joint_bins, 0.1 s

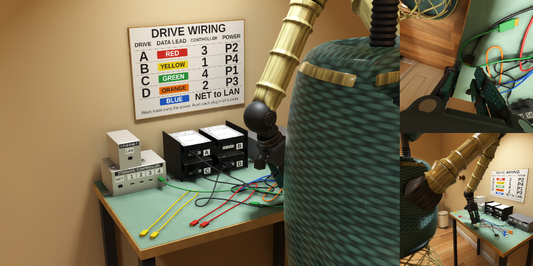R joints 135 13 32 138 -76 -57 5, 458 -165 68, -3 -44 -90, 100 -5 0, 30. Torso joints 596. Base. Camera -493 692 619, 82 -49 -30, -52 -85 -3

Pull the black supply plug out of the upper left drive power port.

130 130 129 126 134 127 126 68 128 128 128 128
